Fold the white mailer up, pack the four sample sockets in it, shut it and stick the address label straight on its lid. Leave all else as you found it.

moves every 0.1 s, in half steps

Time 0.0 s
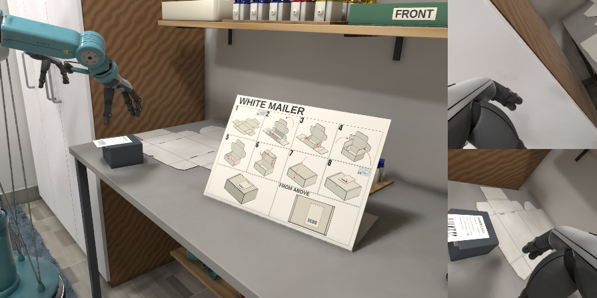C520 R424573507500600500544500590096t515488623i521606624m504606625e352504464 L332567610500600500455500410096t515512623i521394624m504394625e247526586

hold
E509499
E530497
E562494
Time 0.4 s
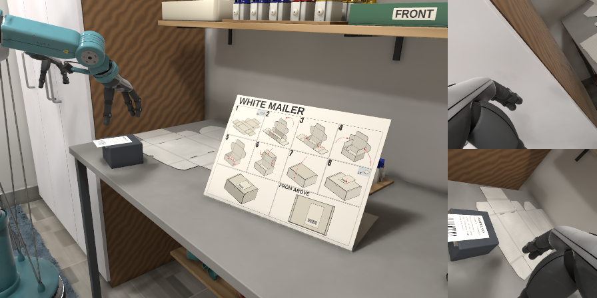C520 R424573507500600500544500590096t515488623i521606624m504606625e352504464 L332567610500600500455500410096t515512623i521394624m504394625e247526586

E595491
E622488
E640486
E647485
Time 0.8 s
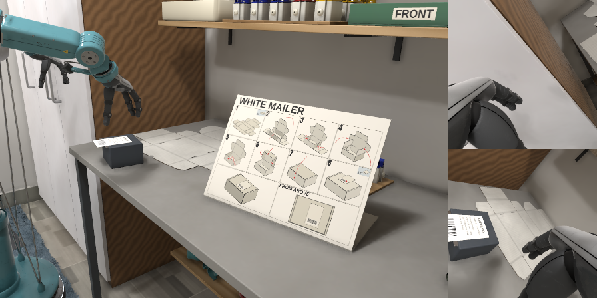C520 R424573507500600500544500590096t515488623i521606624m504606625e352504464 L332567610500600500455500410096t515512623i521394624m504394625e247526586

E643486
E626488
E598490
E563494
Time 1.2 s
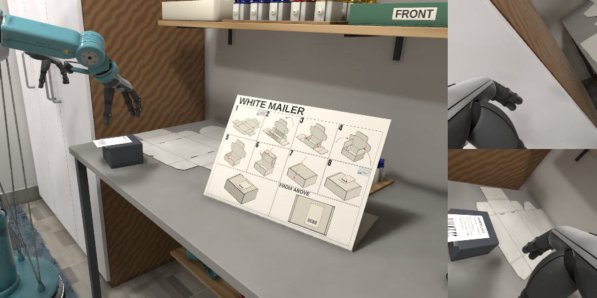C520 R424573507500600500544500590096t515488623i521606624m504606625e352504464 L332567610500600500455500410096t515512623i521394624m504394625e247526586

hold
hold
hold
hold
hold
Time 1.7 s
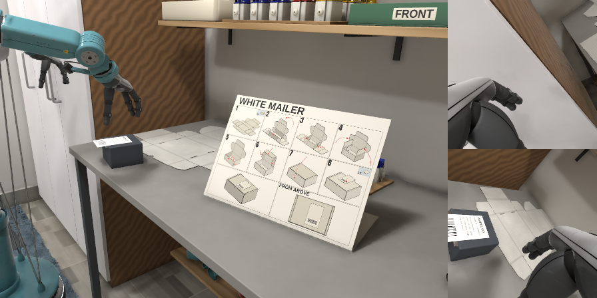C520 R424573507500600500544500590096t515488623i521606624m504606625e352504464 L332567610500600500455500410096t515512623i521394624m504394625e247526586

hold
hold
Le500498513
Le499494530
Le499492538
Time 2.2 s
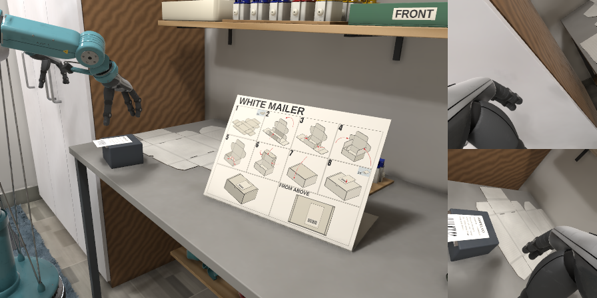C520 R424573507500600500544500590096t515488623i521606624m504606625e352504464 L332567610500600500455500410096t515512623i521394624m504394625e247526589

hold
hold
hold
B500499499
B500493496
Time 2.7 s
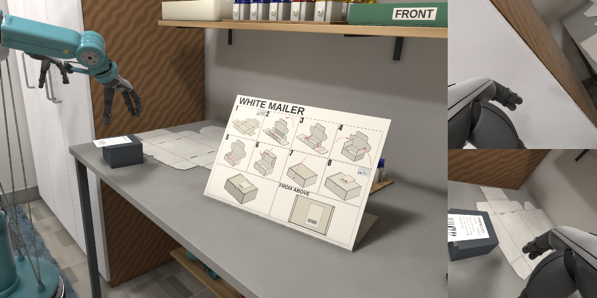C520 R424573507500600500544500590096t515488623i521606624m504606625e352504464 L332567610500600500455500410096t515512623i521394624m504394625e247525592

B499484491
B499474485
B498465478
B498456473
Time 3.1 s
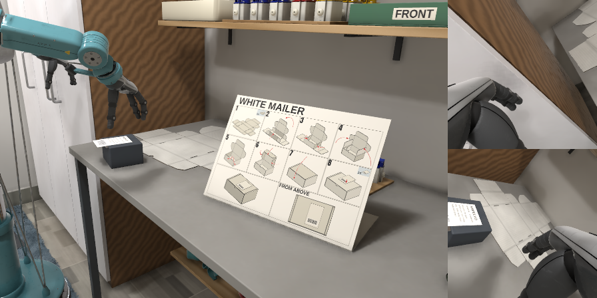C520 R431573496500600500548500588096t515488623i521606624m504606625e357504456 L344567603500600500452500413096t515512623i521394624m504394625e259525588

B497448469
B496442466
B496438463
B496435460
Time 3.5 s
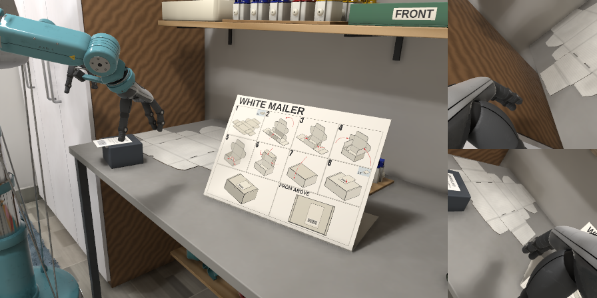C520 R447573468500600500557500582096t515488623i521606624m504606625e369504436 L371567583500600500443500418096t515512623i521394624m504394625e285525577

B495433459
B495432459
B495434460
B496437462
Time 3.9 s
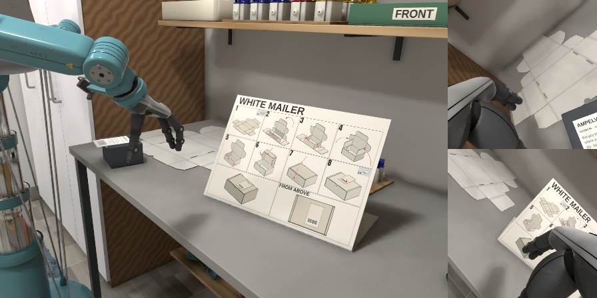C520 R462574432500600500567500574096t515488623i521606624m504606625e380504410 L401567556500600500433500426096t515512623i521394624m504394625e314525561

B496441464
B497446467
B497453471
B498461476
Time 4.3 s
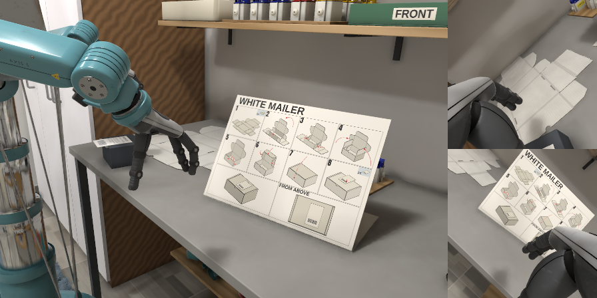C520 R471574401500600500574500567096t515488623i521606624m504606625e387504388 L422567531500600500426500433096t515512623i521394624m504394625e337525545

B499469482
B499479488
B499489493
hold
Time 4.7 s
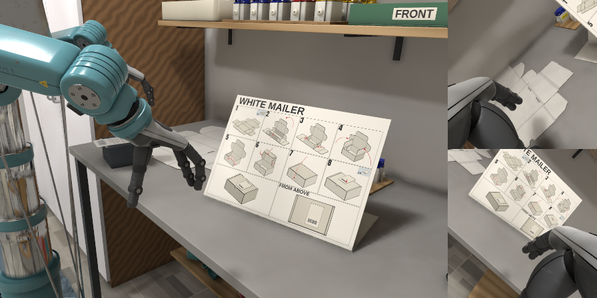C520 R473574389500600500577500564096t515488623i521606624m504606625e389504379 L431567520500600500423500436096t515512623i521394624m504394625e345525537

hold
hold
hold
hold
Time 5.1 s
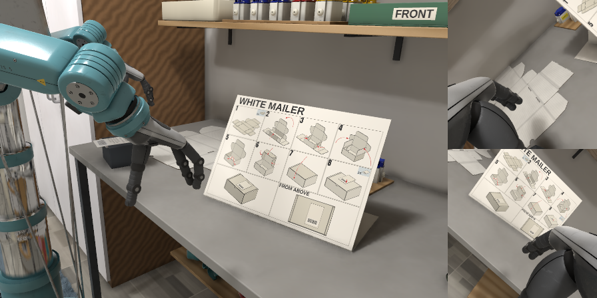C520 R473573389500600500577500564096t515488623i521606624m504606625e389504379 L430567521500600500423500436096t515512623i521394624m504394625e345525538

hold
hold
hold
R492504550500488500500 L495504527503502497500i500502501
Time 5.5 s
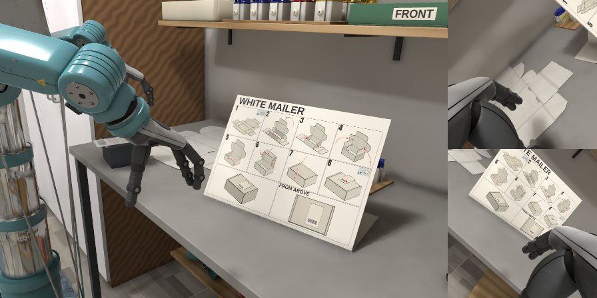C520 R473573389500600500577500564096t515488623i521606624m504606625e389504379 L430567521500600500423500436096t515512623i521394624m504394625e345525538

R484508601500476500500 L492508553505504494500t500489503i500507502m500504501
R478508627500470500500 L489512569506504489500t500498501i500502501m500502500
R476508629500470500500 L489512569506504489500t500492502i500506502m500504500
R479510626500470500500 L488512568506504489500t500479503i499515503m500509500
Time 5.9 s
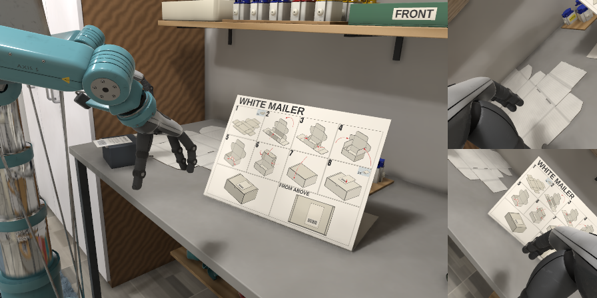C520 R469575412500600499563500578096t515488623i521606624m504606625e389507381 L428569533506600504422507438094t515507625i521399626m504397626e339526546

R480510624502470501500 L491512568505504491500t500499500i500501500m500500499
R479510626502470501500 L491512568505504491500t500508498i500494498m500498500e469492547
R478508627500472500500 L491512568508504491500e470488545
R479508626501472498500 L489512566508504491500
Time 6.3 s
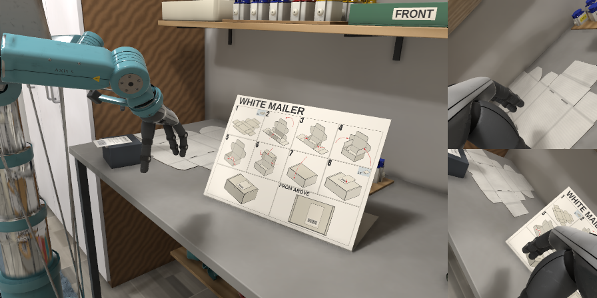C520 R464577438500600499545501589096t515488623i521606624m504606625e394512387 L427572547513599508421515441092t515506625i521400626m504398625e332524555

R477508624503470500500e531536547 L489512566506504489500
R473510623502470501500e532538552 L489512566505504491500
R469510622502470501500e531536557 L489512566505506491500
R463510620500470500500e530534558 L489512569506504489500
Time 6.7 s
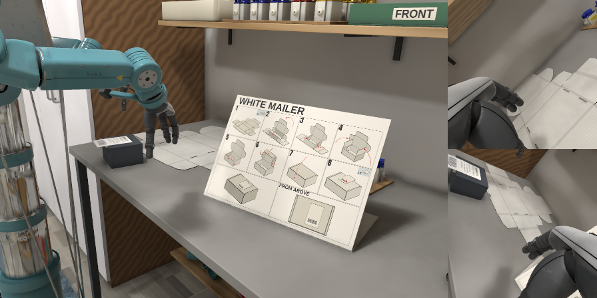C520 R459579464500600500525500597096t515488623i521606624m504606625e400520397 L425574561519597512420523445095t515508624i521398625m504398626e326521562

R456510619500470500500e526532563 L489512569506504489500
R450510617500470500500e520528566 L489512566508504491500
R444510615502470501500e515524570 L489510566508504491500
R439510611502470501500e509522570 L489512566505504491500
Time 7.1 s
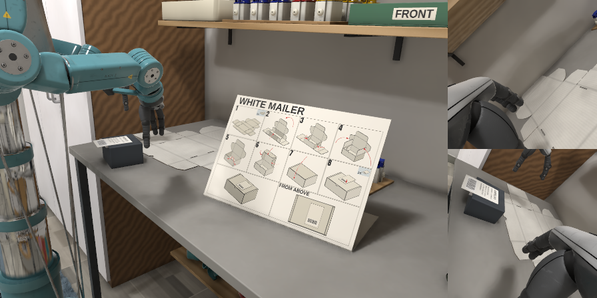C520 R448582489500600499504501600096t515488623i521606624m504606625e405526411 L423576576527595516420531448095t515508624i521398625m504398626e321519568

R436510608503470500500 L491512568505504491500
R433508608501472498500 L491512568506504489500
R433508608500472500500e530508567 L489512566508504491500
R432510607502470501500e550500565 L488512568508504491500
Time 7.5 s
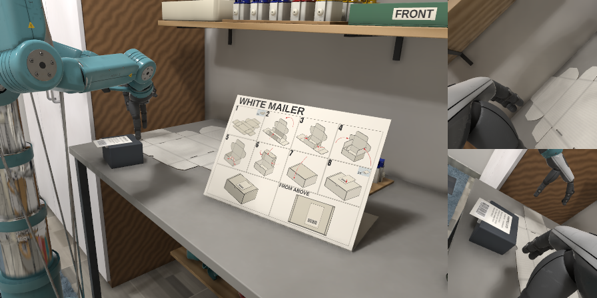C520 R434584512500600500482501598096t515488623i521606624m504606625e408529426 L421579590533592519421538452095t515508624i521398625m504398626e318517570

R433512606502470501500e562492570 L491512568506504489500
R432510607502472501500e566486581 L491512568505504491500
R433510606502472501500e553480596 L489512566505506491500
R433512606502472501500e521480609 L491510568508504491500
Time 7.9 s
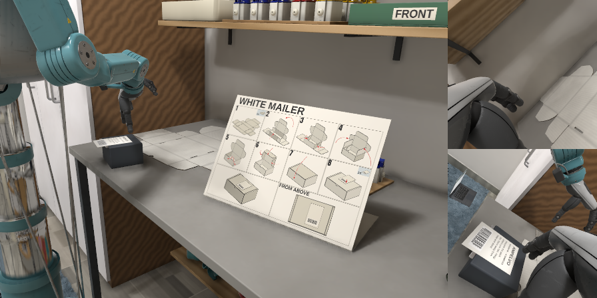C520 R420586534501600500462501592096t515488623i521606624m504606625e420526444 L419581604540589521422546457095t515508624i521398625m504398626e318517570

R435510600502472501500 L490510562508504491500
R458504564500482500500 L492510538
L494506513
R500500500502500501500
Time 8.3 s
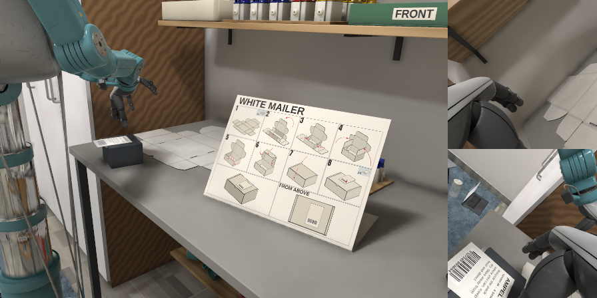C520 R412587548501600499450501587096t515488623i521606624m504606625e419523459 L418583613544587523423550460095t515508624i521398625m504398626e321521564

hold
hold
hold
L500498500
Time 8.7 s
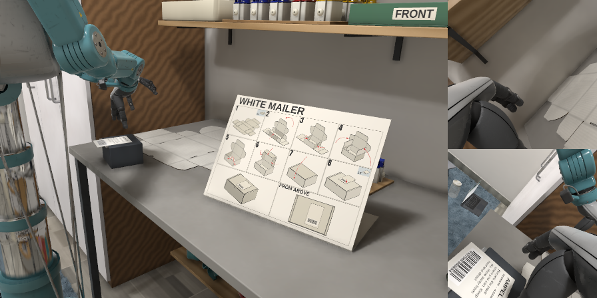C520 R412587547500600500450500587096t515488623i521606624m504606625e419523459 L418583613544587524423550460095t515508624i521398625m504398626e321521564

Re501508498 Le493498515
Re503514497 Le488500524
Re503518497 L502500501e485502527
Re504520495 Le485502527
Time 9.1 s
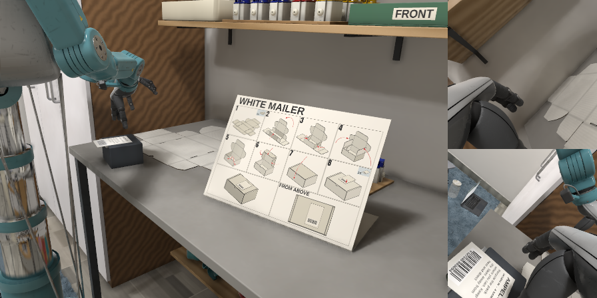C520 R412588547500600500450500587096t515488623i521606624m504606625e419525458 L418583613544586524423550460095t515508624i521398625m504398626e319521567

R500498500e505524497 L500498500e486504530
Re505526497 Le483504533
Re505530497 L500498500e485504534
Re507532498 Le485506534
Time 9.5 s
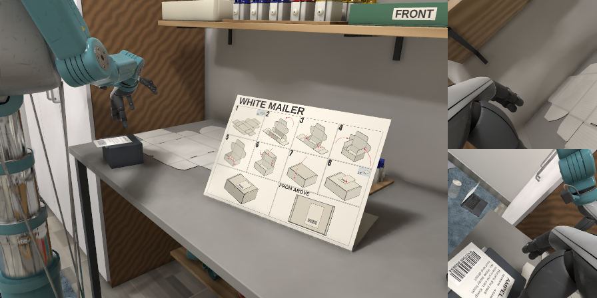C520 R412587547500600500450500587096t515488623i521606624m504606625e420531457 L418582613544586524423550460095t515508624i521398625m504398626e315522574

Re507536498 Le485508534
R500498500e508538499 Le486510533
Re508540499 Le486512533
Re510540500 Le487512531
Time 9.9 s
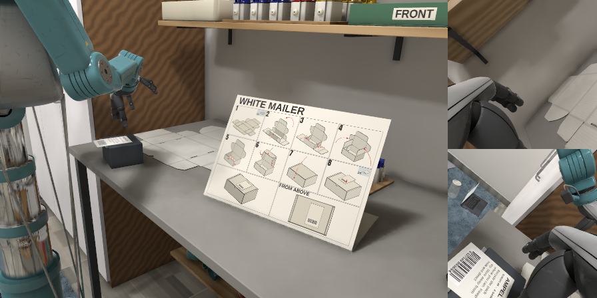C520 R412587547500600500450500587096t515488623i521606624m504606625e422539457 L418582613544586524423550460095t515508624i521398625m504398626e312524580

Re509540502 Le489512529
Re509540505 Le488514527
Re509540505 Le490516525
Re511540506 Le491516524
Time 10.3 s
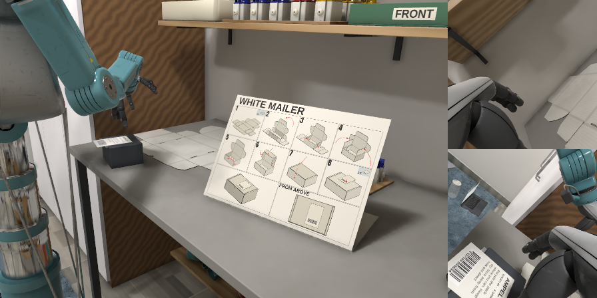C520 R412587547500600500450500587096t515488623i521606624m504606625e424547457 L418582613544587524423550460095t515508624i521398625m504398626e310527586

Re511540509 Le491514524
Re511540509 Le492516522
Re509540510 Le492516522
Re511540512 Le493518520
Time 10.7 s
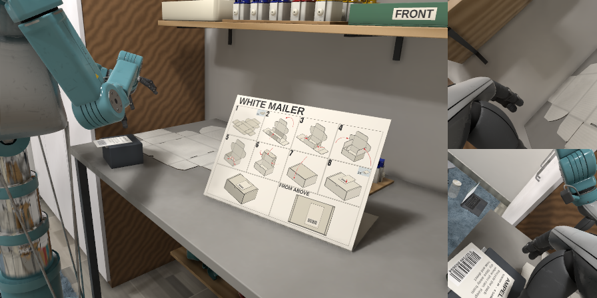C520 R412587547500600500450500587096t515488623i521606624m504606625e426556459 L418582613544586524423550460095t515508624i521398625m504398626e308531591

Re510540513 Le492518519
Re510540513 Le493518518
Re510538516 Le493518518
Re512538517 Le494518516
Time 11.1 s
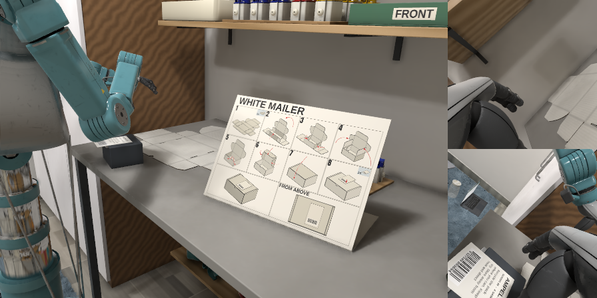C520 R412587547500600500450500587096t515488623i521606624m504606625e428564461 L418582613544587524423550460095t515508624i521398625m504398626e307534594

Re510538519 Le494518516
Re510538519 L500502500e496520515
Re509536520 Le496520515
R500502500e509534520 Le497518513
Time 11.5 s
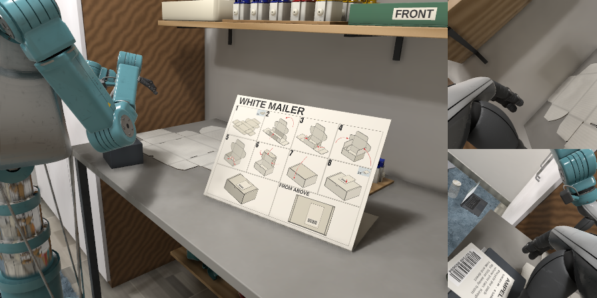C520 R412587547500600500450500587096t515488623i521606624m504606625e430572465 L418583613544587524423550460095t515508624i521398625m504398626e306539598

Re509528518 Le498514512
Re507522514 Le498512509
Re505518512 Le498510506
R500502500e504516511 L500502500e499510504
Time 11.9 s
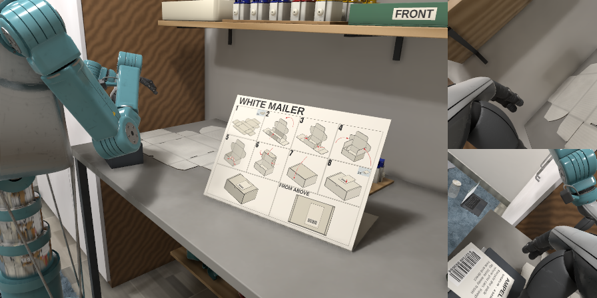C520 R412587547500600500450500587096t515488623i521606624m504606625e432577468 L418582613544587524423550460095t515508624i521398625m504398626e306541600

Re504514508 Le499508504
hold
hold
hold
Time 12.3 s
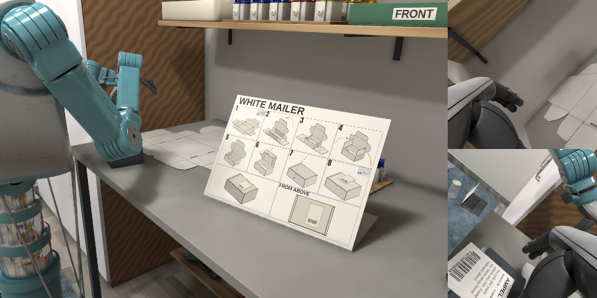C520 R412587547500600500450500587096t515488623i521606624m504606625e432579469 L418582613544587524423550460095t515508624i521398625m504398626e306542600

hold
hold
Rt500497499i500504498m500501499
Rt500490495i500512494m500508496
Rt500482489i500520488m500515491
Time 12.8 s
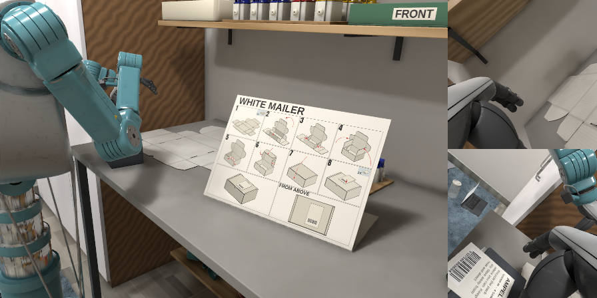C520 R412587547500600500450500587096t515481620i521611622m504611623e432579469 L418583613544587524423550460095t515508624i521398625m504398626e306542600

Rt501481487i500519487m500517489
Rt500486489i500516487m500515488
Ri500508491m500510491
hold
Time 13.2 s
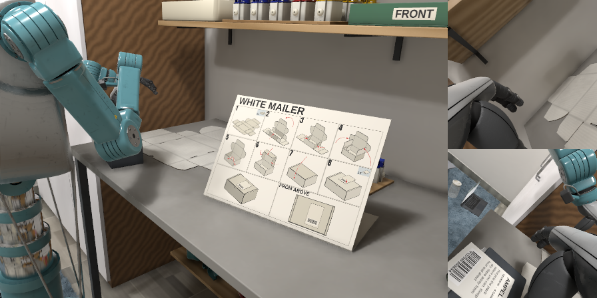C520 R412587547500600500450500587096t515464608i521629608m504629609e432579469 L418583613544587524423550460095t515508624i521398625m504398626e306542600

Rt497499498
R500504500t500502501i500497502m500498502
R497530500t501504502i500495503m500498501e515506489
R496560502t501501501i500498502m500499501e527504473
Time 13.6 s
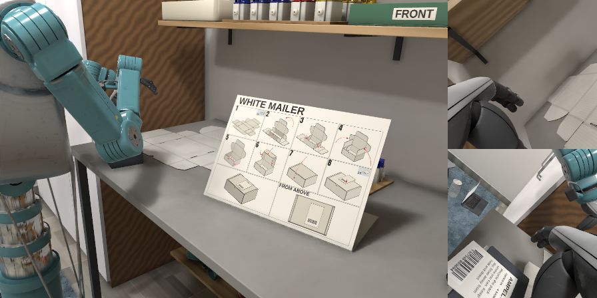C520 R411592547500600500450500587096t515466608i521626610m504628610e433579468 L418583613544587524423550460095t515508624i521398625m504398626e306542600

R497570503t500505503i500496502m500498501e528502469
R497562500500498500500t500513508i500490505m500495502e512502473
R497558500t500501501i500499501m500500501e498508477
R500554500t500496497i500505497m500501500
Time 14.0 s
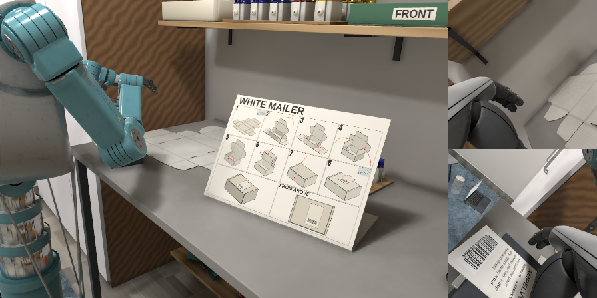C520 R411605548500600499450501586096t515472612i521622612m504626611e436580463 L418583613544587524423550460095t515508624i521398625m504398626e306542601

R500552500i500506497
R498550499i500503498
R500534500
Rt501502502
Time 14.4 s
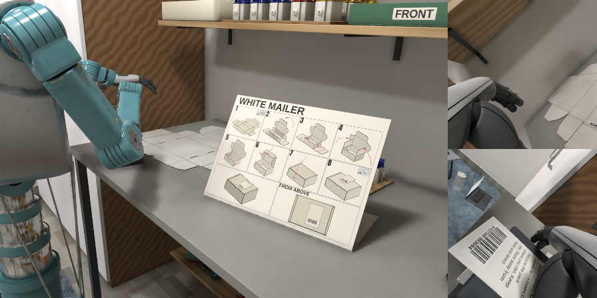C520 R410610548502600498450503586096t514464606i521627610m504627611e435581462 L417582613544586524423550460095t515508624i521398625m504398626e306542600

R504528495t502503503
Rt502504503
Rt501504503
Rt501502501i500495504m500496504
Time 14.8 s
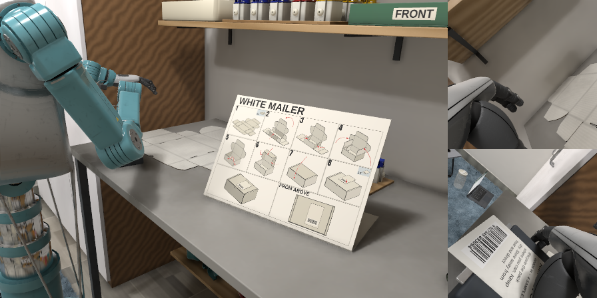C520 R411610548503600497450504586096t515464607i521627610m504627611e435581463 L417583613544586524423550460095t515508624i521398625m504398626e306543600

Ri500490508m500490508
Rt500502501i500488509m500488509
Rt500501501i500488508m500488508
Ri500488507m500488507
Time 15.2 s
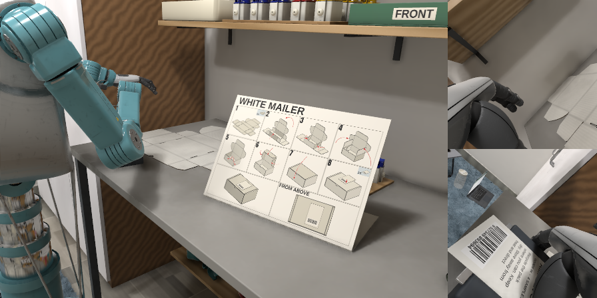C520 R411610548503600497450504586096t515464607i521616619m504613621e435581463 L417583613544586524423550460095t515508624i521398625m504398626e306543600

R502524494t501505504i500497501m500501499
Rm500505496
Ri500497500
Rt500506504i500496502m500499500
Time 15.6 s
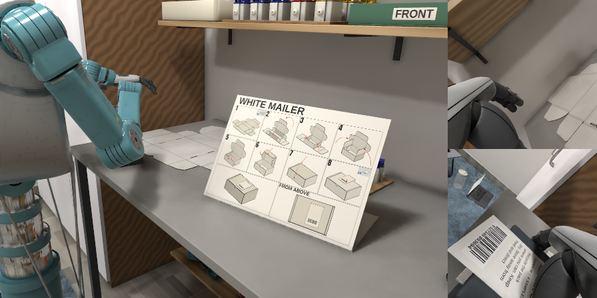C520 R411610548503600497450504586096t515465608i521615618m504616619e435581463 L417583613544586524423550460095t515508624i521398625m504398626e306543600

Rt500507505i500496502m500498501
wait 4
R502522494
R502518494
R502512494
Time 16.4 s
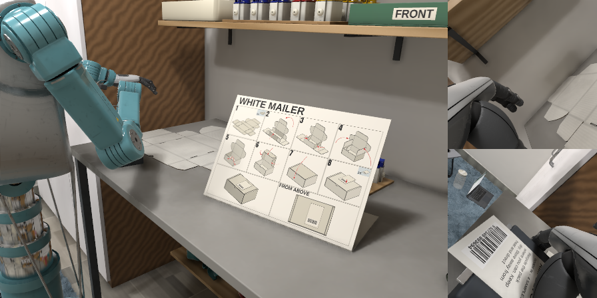C520 R411610548503600497450504586096t515466609i521615619m504614620e435581463 L418583613544586524423550460095t515508624i521398625m504398626e306543600

R503508497
R503506497
hold
hold
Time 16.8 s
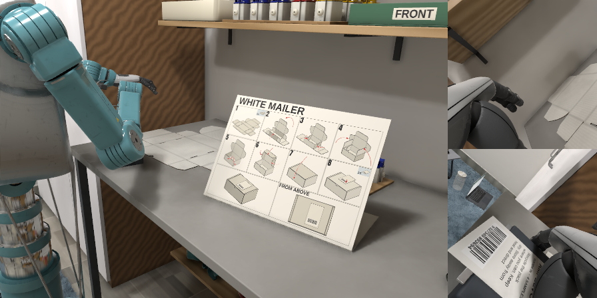C520 R411609548502600498450503586096t515467610i521615619m504614620e435581462 L418583613544586524423550460095t515508624i521398625m504398626e306543601

hold
R503502497
R503496497
R503492497
R501488498
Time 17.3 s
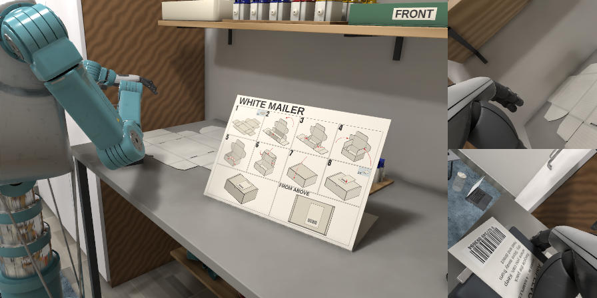C520 R411609548501600498450502586096t515469611i521615619m504614620e435581462 L418583613544587524423550460095t515508624i521398625m504398626e306543601

R501490498503500503500t500502501i500495502
hold
Rt500501501i500497501
hold
R503500497
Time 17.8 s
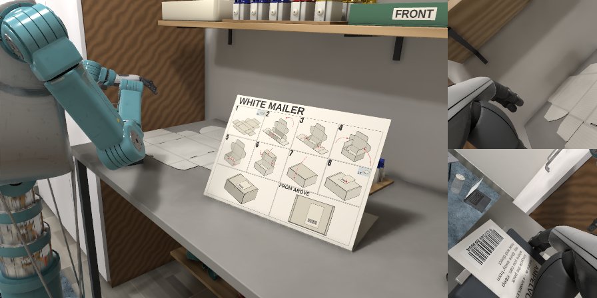C520 R411607548500600500450500586096t515471613i521613620m504614620e436581461 L418583613544587524423550460095t515508624i521398625m504398626e306542601

R506498492
R508498491t500502501i500497502m500499501
R509498489i500495502
Rt500503502i499493503m500497501
